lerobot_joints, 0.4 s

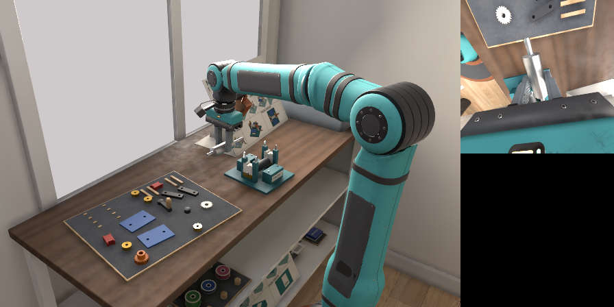R joints 32 -8 109 1 78 77, 499 -266 142, 0 1 -100, 95 -32 0, 29. Camera 32 795 740, 34 -81 -47, -92 -39 2
{"j1.pos": 31.6, "j2.pos": -7.6, "j3.pos": 109.4, "j4.pos": 0.7, "j5.pos": 78.5, "j6.pos": 77.0, "grip.pos": 27}

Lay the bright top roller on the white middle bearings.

{"j1.pos": 44.6, "j2.pos": -8.4, "j3.pos": 110.0, "j4.pos": 0.1, "j5.pos": 78.8, "j6.pos": 63.4, "grip.pos": 0}
